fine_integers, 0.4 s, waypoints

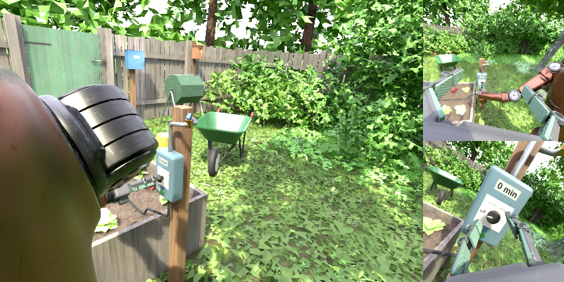R 630 -657 730, 0 -100 0, -72 0 69, 62. L 628 64 1278, -17 -97 -16, -96 20 -18, 138. Camera -201 -142 1258, 65 -69 -32, -70 -71 8
62981,-65736,73027,14789,-6310,6234,6191,62782,6418,127806,10745,-15461,11344,13800

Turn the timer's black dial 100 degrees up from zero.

62969,-68415,72903,14809,-6275,6219,5191,62790,6422,127789,10741,-15463,11343,13800
